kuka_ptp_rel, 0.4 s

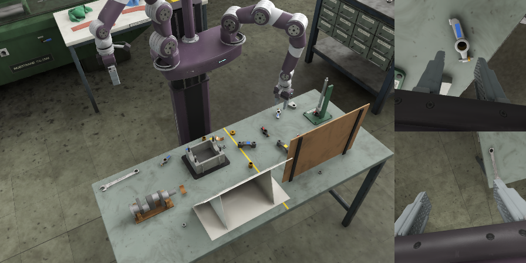R joints 79 -1 3 126 0 53 19, 113 -454 503, 0 0 -100, 99 -14 0, 94. L joints 38 68 22 98 1 -8 70, 292 371 70, -1 -1 -100, -95 -32 2, 45. Torso joints 921. Base. Camera 1342 -598 1364, -63 26 -73, 45 89 -7

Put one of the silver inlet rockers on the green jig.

R: PTP_REL {A1 -0.07, A2 0.00, A3 0.00, A4 -0.02, A5 -0.02, A6 0.02, A7 0.08}
L: PTP_REL {A1 -0.79, A2 1.32, A3 0.27, A4 -0.92, A5 -1.89, A6 -0.57, A7 6.71}
